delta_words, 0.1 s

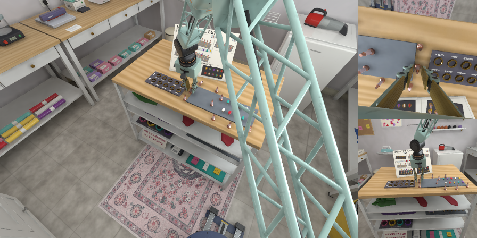R 75 735 800, 13 97 21, -86 0 51, 30. Camera 777, 0 80 60, 100 0 0

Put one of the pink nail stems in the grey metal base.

R right 0 close 30
